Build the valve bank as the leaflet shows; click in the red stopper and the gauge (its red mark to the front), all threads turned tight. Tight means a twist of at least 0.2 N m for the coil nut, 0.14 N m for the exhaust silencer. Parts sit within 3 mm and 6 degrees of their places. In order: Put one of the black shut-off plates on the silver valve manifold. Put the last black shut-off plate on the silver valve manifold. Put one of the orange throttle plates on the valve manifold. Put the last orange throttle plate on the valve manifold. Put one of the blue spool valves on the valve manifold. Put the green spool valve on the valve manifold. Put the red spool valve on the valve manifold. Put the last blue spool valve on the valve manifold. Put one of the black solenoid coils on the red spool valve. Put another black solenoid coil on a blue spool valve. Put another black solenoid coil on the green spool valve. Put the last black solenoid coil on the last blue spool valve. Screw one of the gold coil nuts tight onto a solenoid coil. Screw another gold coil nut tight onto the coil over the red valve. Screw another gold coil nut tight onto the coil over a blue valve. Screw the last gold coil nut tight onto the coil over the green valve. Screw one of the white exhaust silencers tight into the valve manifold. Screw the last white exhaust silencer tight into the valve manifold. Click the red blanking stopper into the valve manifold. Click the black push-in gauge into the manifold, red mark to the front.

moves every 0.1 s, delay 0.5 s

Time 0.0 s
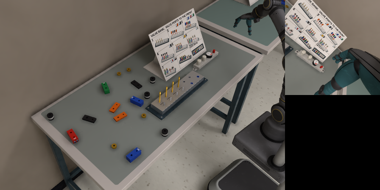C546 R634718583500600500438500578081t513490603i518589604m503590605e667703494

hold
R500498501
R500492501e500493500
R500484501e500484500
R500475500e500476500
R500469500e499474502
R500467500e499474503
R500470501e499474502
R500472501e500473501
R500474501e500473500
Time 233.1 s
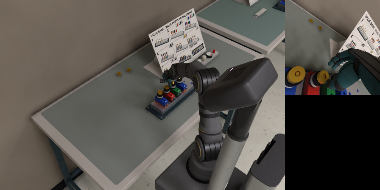C546 R530767525500600501476499597038t502513604i520563606m506563605e556679436

R517500507t498514500
R519500500t494514499
R518501494t490512499
R515501488t485508500
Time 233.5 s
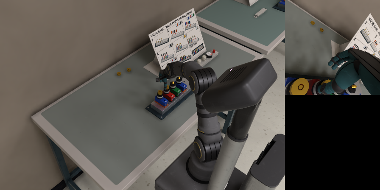C546 R526767529500600500476500597048t516502605i520563606m506563605e554681440

R510501485t483500501
R501500483t485491502
R492501485t486484503
R486501490t488477504
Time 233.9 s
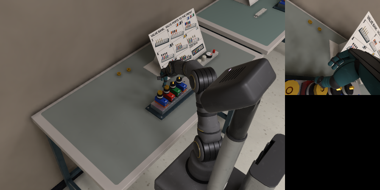C546 R529767530499600501477499597034t529517603i520563606m506563605e556681440

R485501495t492471505
R487502503t496468504
R491505510t502466504
R497506513t506466503
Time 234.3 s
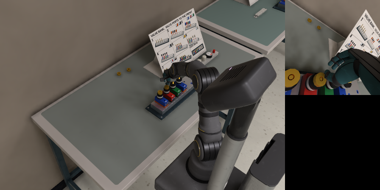C546 R531767527499600501477499597014t514536599i520563606m506563605e557679437

R504507512t509469502
R511507509t512473501
R517508504499500500500t513477501
R521508496t512480500
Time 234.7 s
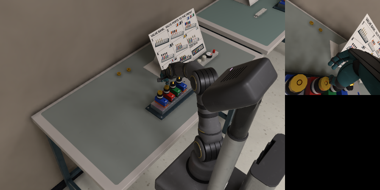C546 R527766528499600502476498597023t501528600i520563606m506563605e554680438

R521508487t509482499
R516508478
R504506474t504482499
R491500479t502496499
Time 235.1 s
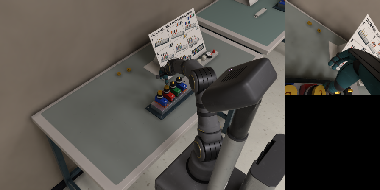C546 R528765532500600501476499597038t507512604i520563606m506563605e555681441

R486500487t496514501
Rt495518501
Rt496516500
hold
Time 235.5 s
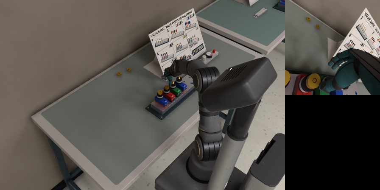C546 R534767529500600500476500597052t517498604i520563606m506563605e559679438

hold
hold
Rt499503500
hold
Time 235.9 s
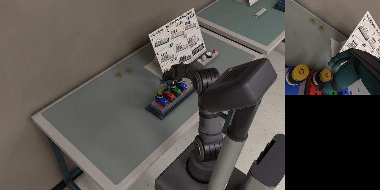C546 R531768524500600500476499597041t514509605i520563606m506563605e557678436

hold
R500500501t499504500
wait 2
R494500503
R488500506t499504499
R485500511t500505499
R486500516
R493500519t503511499
R499500521t505516499
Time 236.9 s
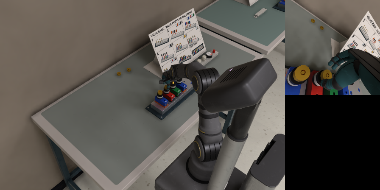C546 R530768524500600500476500597037t512514605i520563606m506563605e556678436

R507500520t505522499
R514500517t503527498
R520500511t499532497
R523500505t496536496
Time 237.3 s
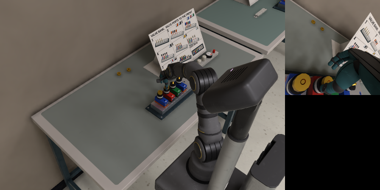C546 R527768527500600500476500597049t509502604i520563606m506563605e554680439

R520500495t491539495
R514500487t488540494
R503499483t484540493
R494499483t483536492
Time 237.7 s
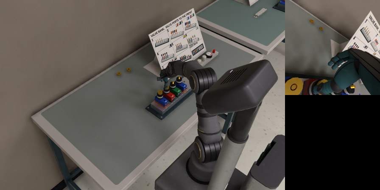C546 R529768530500600499476501597053t524497604i520563606m506563605e556681441

R490499489t489529491
R490499494t498517493
Rt502509496
Rt504505498
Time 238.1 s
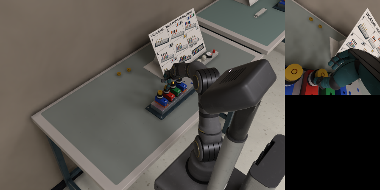C546 R534768525500600500476500597035t520515604i520563606m506563605e558679437

Rt505501500
Rt507498501
R498497500t508496502
R501493498t510494503
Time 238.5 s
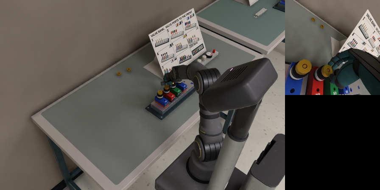C546 R532768522500600500476500597016t503534599i520563606m506563605e557677435

R503489497t511493503
R500488499t513492502
R496492501t508492502
R494502502t500493501
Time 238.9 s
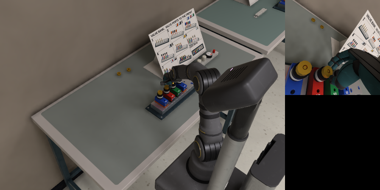C546 R532768522500600500476500597021t503530601i520563606m506563605e557677434

R496511501t496495501
R498512501
hold
hold
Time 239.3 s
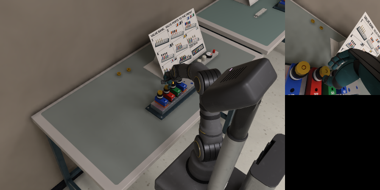C546 R532764522500600500476499597030t517521604i520563606m506563605e558676433

hold
R500500500t499501500i500498500
R499501500500501500500t500507500i500493500m500494500
R498501500t500511500i500491500m500488500
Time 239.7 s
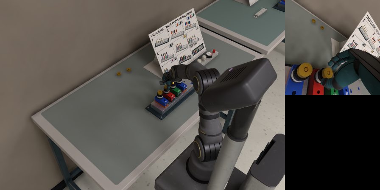C546 R531767522500600500476500597034t513516605i520563606m506563605e557677434

R498501500500502500500t500505500
R499500500500502500500t500502500i499494500m500495500
R499500500500502500500t501507498i499496499m499498498
R499500499500502500500t502521493i498491497m499492496
R499500499500502500500t503529488i498487495m499488494
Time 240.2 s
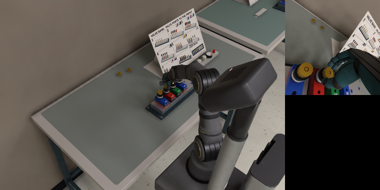C546 R531768522500600500477500597024t513521605i521557606m506558605e556677434

R500500500500504500500t503522492i499490496m500490496
R500500501499515500500t504522492i498488496m500488495
R500501501499527500500e469504492
R500500501499536499500
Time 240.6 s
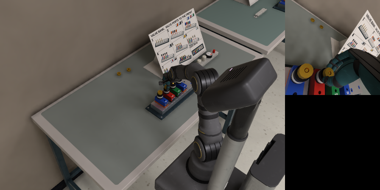C546 R530768522500600500479500598019t512523604i520554606m505555605e555677434

R500500501500540499500t504523491
R500499501501541499500t505525490i498486495m499487494
R500499500501542499500t505527489i498485495m499486494
R500499500501542499500
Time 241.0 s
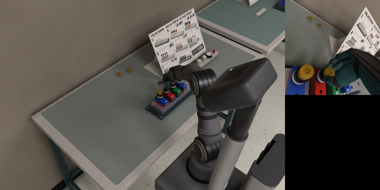C546 R531768522499600499492500600018t512524604i520554605m505555605e550678433

R501499500500542499500t505526490
R501499500500542499500t504522492i497488496m500488496
R501499500500541500500t504519493i497490496m500490496
R500500500500541500500t504516495i498491497m500492497
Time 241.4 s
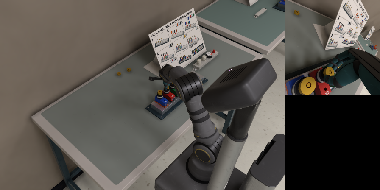C546 R531768522499600500537500593017t512525604i521554605m505555605e537682430

R500500501500541500500m499492497
R500500501500541500500
R500500501500541500500i498492498
R501500500500541500500t506518494i498491497m499491496
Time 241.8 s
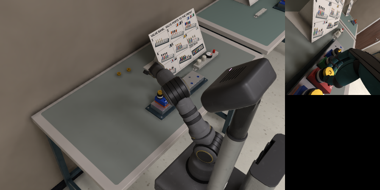C546 R531768522500600500575500566018t512524604i520554606m506554605e528689433

R501500500500541500500t507521493i498489497m500489496
R501499500499541500500t508524492i498488496m500488495
R501500500499541500500t508524491m500487494
R500500499499541500500i498491496m499487494
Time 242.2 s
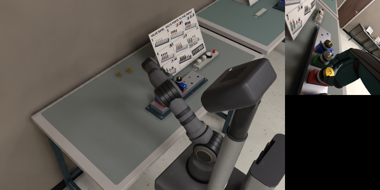C546 R531768522500600500597500525018t510524604i521553605m505555605e523698440

R500500499500539500500t505521492i498492497
R500500498499528501500t506520493
R500499498499516501500
hold
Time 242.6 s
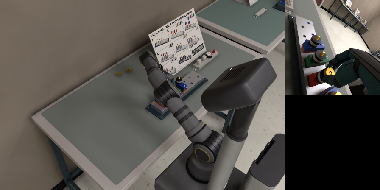C546 R531768523500600500598500478016t512525604i521551605m506556606e525710451

Rt508519493i498494498
hold
R499499498500500500500
Rt505510498i499497499m499493498
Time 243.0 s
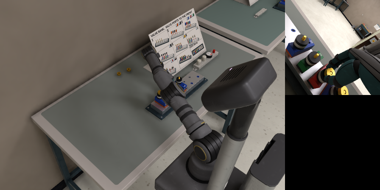C546 R531768523500600500584500446016t510525604i520551605m507556606e532721461

Rt500501500i501500500m500500501
R499498498t500499500i500501500m500501500
Rt500499500i500502500m500502500
Rt500499500i499502500m500502499
Rt500498500i500502500m500503500
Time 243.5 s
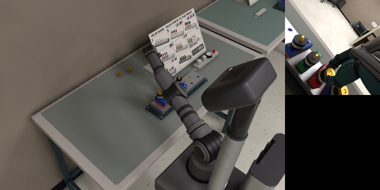C546 R531768523500600500583500445016t510525604i520551605m507556606e533722461

Rt501495500i499507500m500504500
Rt502496500i499507500m499502500
Ri499507500
Ri500502500m499499499
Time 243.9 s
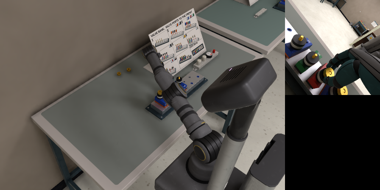C546 R531768523500600500583500444021t510522605i521554605m507559606e533722461

Rt501500500
R501499499
Ri500499500
hold
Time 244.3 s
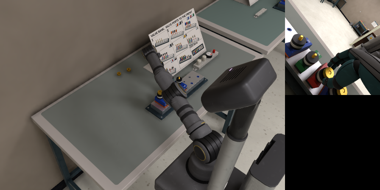C546 R531768522500600500583500444031t512518605i520561605m506562606e533722461

R500500500
hold
hold
R500500500500483500500
R501500500500465500500
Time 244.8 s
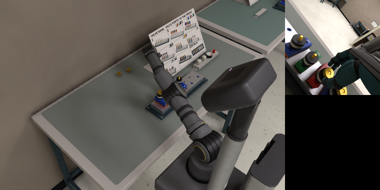C546 R531767522500600500583500444030t512518605i520561605m506561605e533721460

R500499499500448500500
R501499498500437500500
R501499499500430500500
R501499499500425500500
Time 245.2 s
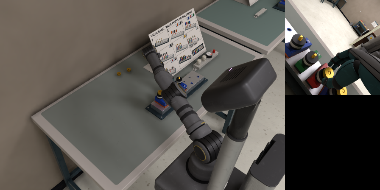C546 R531767522500600500583500445030t512518605i520561605m506561605e532720460

R500500499501424499500
R499500498501423500500
R498501498501425500500
R499501498500430500500
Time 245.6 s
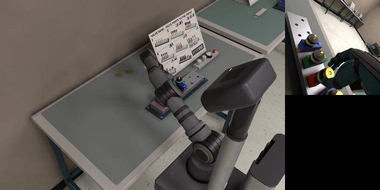C546 R531768523500600500600500498030t512518605i520561605m505561605e523702444

R499500499500437500500
R500498500501453500500
hold
R500497501
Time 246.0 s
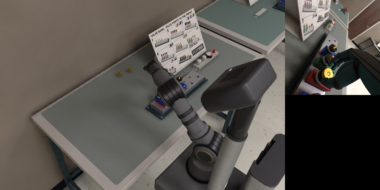C546 R531768522500600500567500574030t513518605i520561605m505561605e531685431

R499499501501497501500
hold
R500500501500499500500
hold
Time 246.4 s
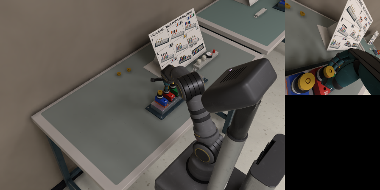C546 R531768522501600499507501600030t513518605i520561605m505561605e546678431

hold
hold
R499500500500501500500t500504500i500497500m500497500
R497500500t500505500i500495500m500496500
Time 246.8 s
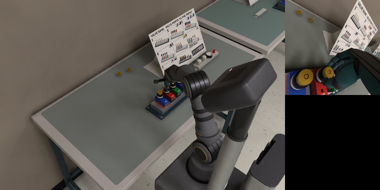C546 R531768522500600500502500600030t513518605i520561605m505561605e547678431

R497500500500502500500t500505500m500496500
R498500501500502500500t500505500i500495500m500495500
R499500501500502500500t500500499i500495500m500495500
R500500501500504500500t501506498i499498499m500498499
R500500500499515500500t502519494i499493498m499493497
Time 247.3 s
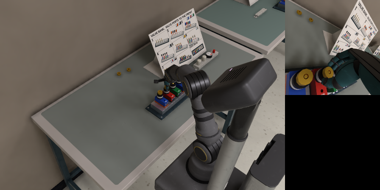C546 R531768522500600500501500600027t513520605i520559605m505559605e547678431

R501500500499528500500t504531487i498488495m499488494
R501499501500539500500t504533485i498486494m499485493
R501499501501543500500t503525490i498488496m500487494
R502499501501544499500m500486494e467520503
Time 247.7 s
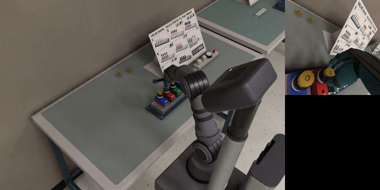C546 R530768522500600500504500600021t512521605i520554605m505555606e546679431

R503499500501544499500t506527488m499484493
R504499499500545499500t509530486i498489496m498482492
R504499499500543500500t511529487i498491496
R504499498499531500500t512527489i498492497m499483492
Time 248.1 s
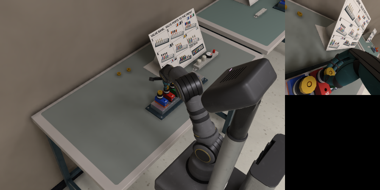C546 R530768522500600499533501594016t511526603i520552604m505556605e535682430

Rt512525489i498493497
R501499499500494500500t513525490i498494498
Rt514525490
Rm496482492
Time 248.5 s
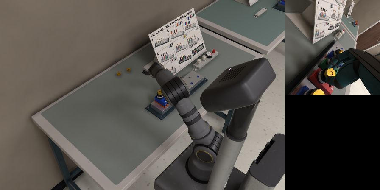C546 R530768523500600501574500567015t506526603i520550604m506557605e527690433

Rt514525489
hold
Rt509517494i499495498m499488495
R502498499t502504499i500499500m501497499
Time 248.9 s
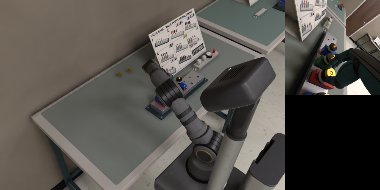C546 R530768523500600501583500556015t506526603i521549604m508557605e526691434

Rt499500500i500501500m501500500
Rt500499500i500502500m501501500
Rt500499500i500502500m500502500
Rt501498500i500502500m500502500
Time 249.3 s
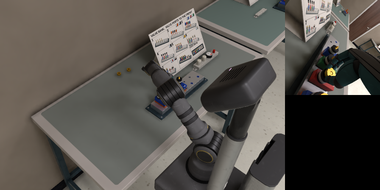C546 R530768523500600501580499560016t508526604i520550604m505558605e526691433

Rt502494500i500506500m500505500
Rt504494500i500508500m500503499
Rt504496500i499508500m499500499
R500497501t503496501i499506501m499500500
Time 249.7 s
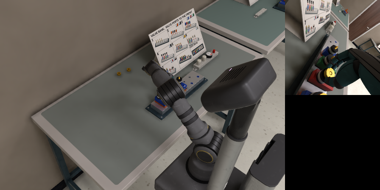C546 R530767523500600501581500559020t507523604i521553605m507560606e526691433

R500489501m499501500
R498485505500498500500
R493490514500493500500
R486502526500485500500
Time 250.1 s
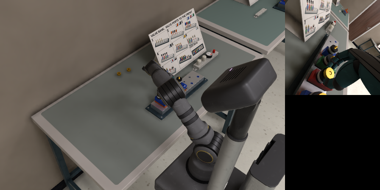C546 R530767522500600501581500559031t511518604i521560605m506563605e526691433

R480518538500477500500
R475531545500468500500
R473541549500461500500
R473545548500458501500
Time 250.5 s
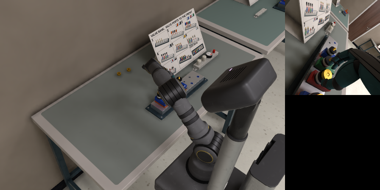C546 R529764524500600501579500561036t512515605i520564606m505564605e527690434

R477542542500460501500
R481536534501466501500
R486527525501475501500
R490518517501484501500
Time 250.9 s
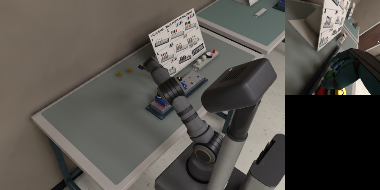C546 R522772537500600500556500583036t512515605i520564606m505564605e527697443

R494510510
hold
R499501501
hold
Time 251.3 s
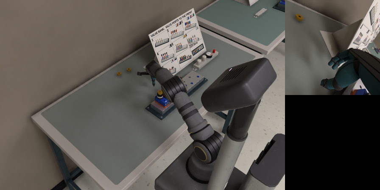C546 R515784549500600499519500598036t512515605i520564606m505564605e532706454

hold
hold
B506500500
B517499500
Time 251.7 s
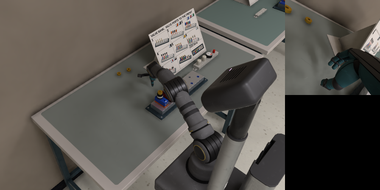C546 R513787552500600500512500599036t512515605i520564606m505564605e534709456

B532499499
B546499499
B556499499
B562498499
B564498499
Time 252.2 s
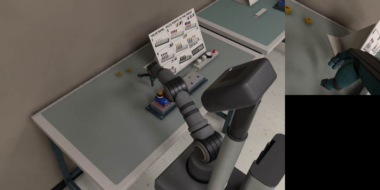C546 R513787552500600500512500599036t512515605i520564606m505564605e532709458

B563498499
B558498499
R501499500500499500500 B548498499
B536499499
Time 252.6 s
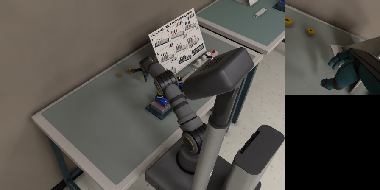C546 R499787566500600500513500599036t512515605i520564606m505564605e517709473

B521499500
hold
hold
hold
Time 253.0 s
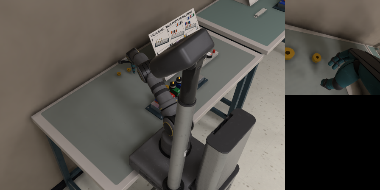C546 R482787584500600500513500599036t512515605i520564606m505564605e501709490

R499500500
hold
hold
hold
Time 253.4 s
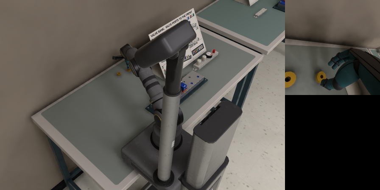C546 R477787589500600500512500599036t512515605i520564606m505564605e497708494

R499507498
R497513497500499500500
R497519496
R497518497
